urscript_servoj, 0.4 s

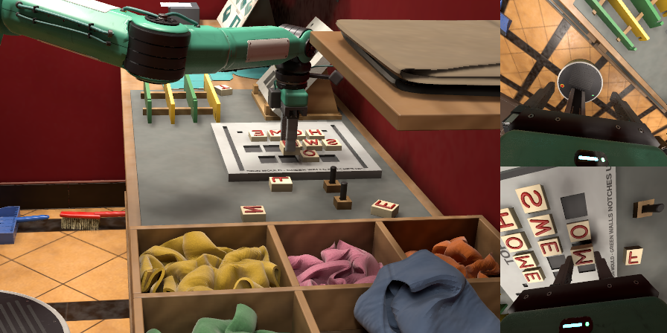R joints 76 59 -83 80 -96 84 42, 641 -467 67, 0 0 -100, -35 -94 0, 41. L joints 103 33 -79 132 109 -95 111, 359 83 284, 0 0 -100, 17 -99 0, 110. Torso joints 612. Base. Camera -250 -1805 636, 48 80 -37, 87 -50 4
servoj([1.3215, 1.0268, -1.4434, 1.4027, -1.6828, 1.4641, 0.7347]) # right
rq_move(160) # right
servoj([1.7898, 0.5679, -1.3863, 2.3030, 1.9109, -1.6648, 1.9359]) # left
rq_move(0) # left
set_torso([0.612])
set_base([0.000, 0.000, 0.0000])

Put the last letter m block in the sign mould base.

servoj([1.3056, 1.0258, -1.4474, 1.4073, -1.6956, 1.4435, 0.7424]) # right
rq_move(183) # right
